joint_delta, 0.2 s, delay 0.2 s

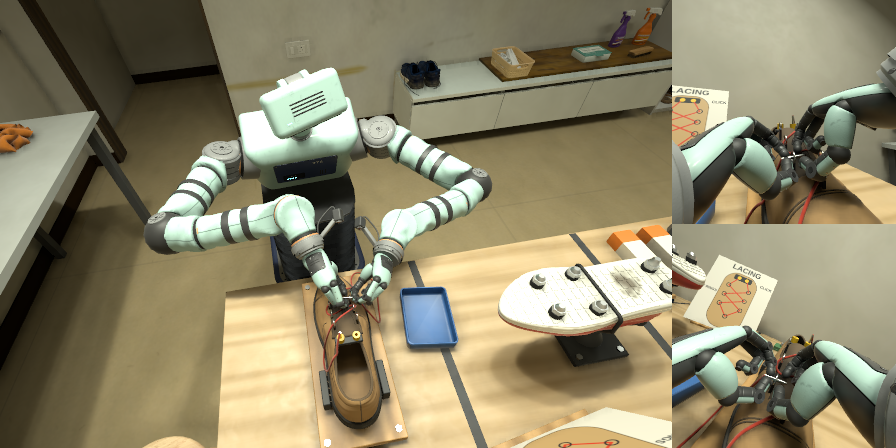R joints 118 52 -64 105 69 -87 123, 688 9 98, 37 41 -83, 93 -13 34, 6, tips 14 26 90, 15 53 91, 5 36 62. L joints 94 63 -53 112 27 -40 126, 693 20 98, 37 -81 -45, -85 -10 -52, 0, tips 14 -32 90, 16 -44 91, 6 -36 56. Torso joints 25. Base. Camera 1032 -52 705, -67 10 -74, 21 98 -6

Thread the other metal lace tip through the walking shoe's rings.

R500500500500500500500494t500505500i500492500m500500500 Lt500498499i500502499m500500500 B500500500
